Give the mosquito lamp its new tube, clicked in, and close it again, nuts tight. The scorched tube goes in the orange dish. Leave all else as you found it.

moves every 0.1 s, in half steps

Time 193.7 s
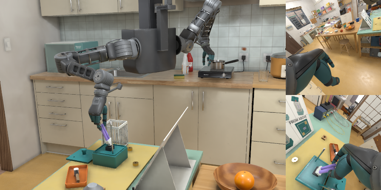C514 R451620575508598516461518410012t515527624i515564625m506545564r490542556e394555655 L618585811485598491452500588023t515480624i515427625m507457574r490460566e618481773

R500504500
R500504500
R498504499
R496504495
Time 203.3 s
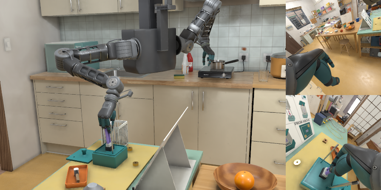C514 R459626576500600500460500408000t515537624i518546623m507544565r490542558e396550647 L618585811485598491452500588023t515480624i515427625m507457574r490460566e618481773

R498498499t501512495i501495497m500500502r500499502
R499496497t500494499i498515501m500500506r500499505
R502494497t499484501i497525502m500501507r500498507
R502490497i498524502m500500503r500499506
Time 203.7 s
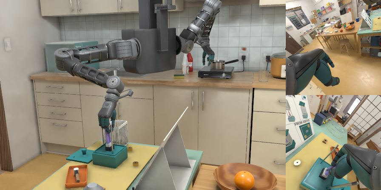C514 R459626576500600500460500408010t515528624i516563625m507545571r490540563e396550647 L618585811485598491452500588023t515480624i515427625m507457574r490460566e618481773

R501490498t499488501i498519501m500500502r500500504
R501492498t500496500i499507500m500500502
R501494498i500501500m500499503
R500494500i500498500
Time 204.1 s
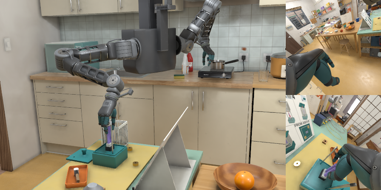C514 R459624576500600500460500408023t515521624i515574625m507544574r490540566e396550647 L618585811485598491452500588023t515480624i515427625m507457574r490460566e618481773

R498494503
R497494505
hold
R497500501
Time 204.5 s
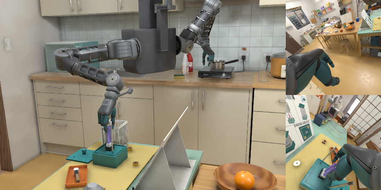C514 R459623577500600500460500408022t515521624i515573625m507543574r490540566e395550648 L618585811485598491452500588023t515480624i515427625m507457574r490460566e618481773

R497500501
R495500501
R495500501
R495500501
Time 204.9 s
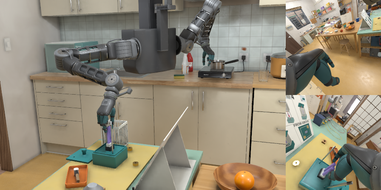C514 R458623577500600500460500408022t515521624i515573625m507543574r490540566e395550649 L618585811485598491452500588023t515480624i515427625m507457574r490460566e618481773

hold
hold
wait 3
R502502501499502502500t500505500i500496500
hold
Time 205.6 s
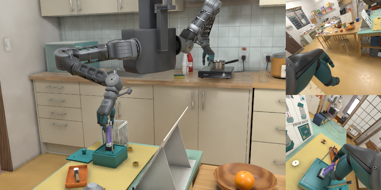C514 R458623577500600500459500409019t515524624i515571625m507543574r490540566e395550649 L618585811485598491452500588023t515480624i515427625m507457574r490460566e618481773

Rt500505500i500496500
R502500501t500505500i500496500
Rt500504500i500496500
Rt500504500i500496500
